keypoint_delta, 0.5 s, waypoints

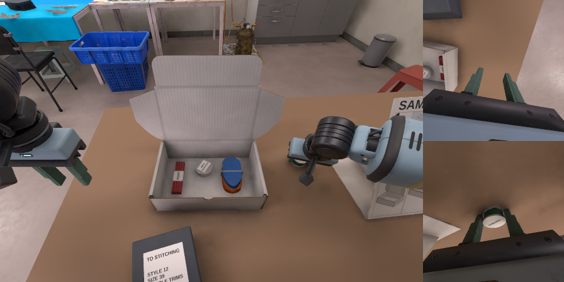R 276 476 363, 11 90 41, -96 -1 27, 44. L -281 333 207, 0 100 1, -100 0 0, 43. Base. Head 0 47. Camera 493, 0 73 68, 100 0 0

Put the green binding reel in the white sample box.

R501395481489501502507501496 B500500500 E500500
